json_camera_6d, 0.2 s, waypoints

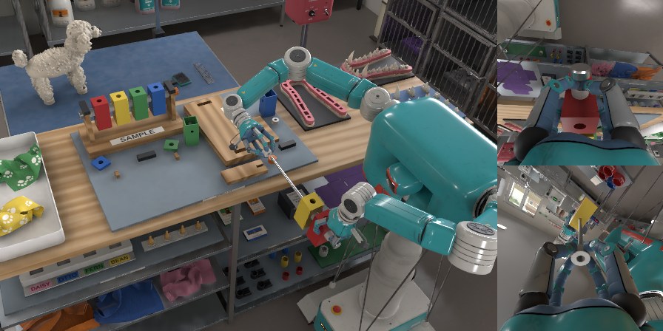R 55 -44 1613, 51 73 -46, 86 -43 27, 20, tips 0 -15 123, 16 0 123, 0 19 123, -18 0 122. L 239 202 1442, -19 55 81, -24 78 -58, 36, tips 0 10 121, 10 0 123, 0 -40 122, -40 0 122. Base. Camera 1256, 6 -72 -69
{"right": {"position": [0.055, -0.044, 1.613], "rotation": [0.001, 0.535, 0.845, 0.861, -0.431, 0.271], "gripper": 0.020, "thumb": [0.000, -0.015, 0.123], "index": [0.016, 0.000, 0.123], "middle": [0.000, 0.019, 0.123], "ring": [-0.018, 0.000, 0.122]}, "left": {"position": [0.239, 0.202, 1.442], "rotation": [0.951, 0.307, 0.015, -0.242, 0.778, -0.580], "gripper": 0.036, "thumb": [0.000, 0.010, 0.121], "index": [0.010, 0.000, 0.123], "middle": [0.000, -0.040, 0.122], "ring": [-0.040, 0.000, 0.122]}, "base": [0.000, 0.000, 0.000]}

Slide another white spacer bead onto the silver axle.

{"right": {"position": [0.058, -0.040, 1.611], "rotation": [0.001, 0.535, 0.845, 0.861, -0.430, 0.271], "gripper": 0.005, "thumb": [0.000, -0.003, 0.117], "index": [-0.002, 0.001, 0.113], "middle": [0.002, 0.000, 0.113], "ring": [-0.002, 0.001, 0.114]}, "left": {"position": [0.239, 0.201, 1.441], "rotation": [0.950, 0.310, 0.021, -0.242, 0.782, -0.574], "gripper": 0.021, "thumb": [0.002, -0.012, 0.106], "index": [-0.028, 0.008, 0.087], "middle": [0.009, 0.002, 0.100], "ring": [0.002, 0.004, 0.099]}, "base": [0.000, 0.000, 0.000]}
